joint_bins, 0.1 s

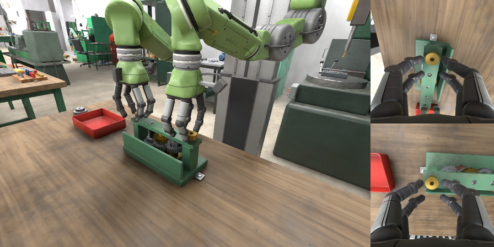R joints -12 4 42 68 116 152 35, 525 -103 965, 0 0 -100, -7 100 0, 34, tips 19 -25 147, 18 26 147, -18 25 146, -18 -24 146. L joints -16 -7 68 45 129 136 -29, 511 72 965, 0 0 -100, 100 9 0, 34, tips 18 25 147, 18 -25 146, -18 -24 146, -18 24 146. Torso joints 795. Base. Camera 832 311 1176, -72 -54 -44, -61 79 3

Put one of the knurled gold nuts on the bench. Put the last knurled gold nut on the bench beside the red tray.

129 131 120 136 122 135 165 69 128 128 128 128 128 128 128 128 128 128 128 128 128 123 136 123 130 125 86 70 128 128 128 128 128 128 128 128 128 128 128 128 128 128 128 128
